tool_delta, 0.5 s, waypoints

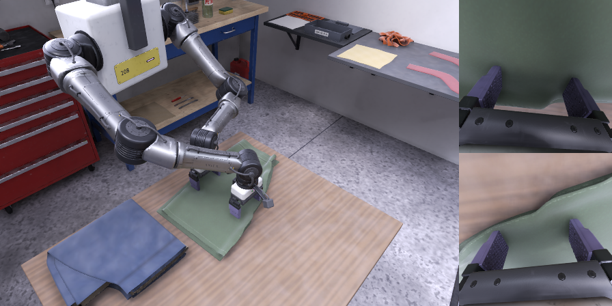R 56 799 694, 0 100 0, -68 -1 -74, 94. L -83 806 823, -1 100 0, -68 0 -74, 94. Base. Camera 822, 0 64 77, 100 0 0

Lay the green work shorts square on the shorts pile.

R500501504500500501500 L500500503 B500500500
